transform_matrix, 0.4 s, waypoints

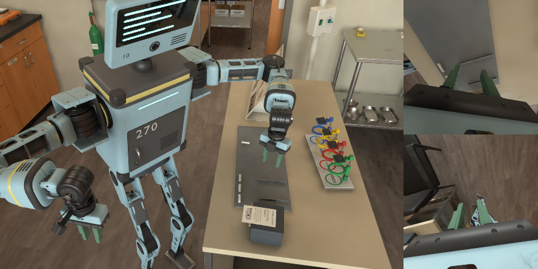R 334 -403 205, 0 -2 -100, -80 -59 1, 29. L 410 315 110, 0 -5 -100, 98 20 -1, 46. Base. Camera 968 -537 992, -60 52 -60, 66 75 -1
right matrix: 0.594 -0.804 -0.003 0.334 -0.804 -0.594 -0.017 -0.403 0.012 0.012 -1.000 0.205; gripper: 0.029
left matrix: -0.202 0.979 0.005 0.410 0.978 0.202 -0.050 0.315 -0.050 -0.005 -0.999 0.110; gripper: 0.046
base: 0.000 0.000 0.000

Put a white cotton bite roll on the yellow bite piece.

left matrix: 0.461 0.887 -0.014 0.355 0.887 -0.461 -0.021 0.257 -0.025 -0.003 -1.000 0.078
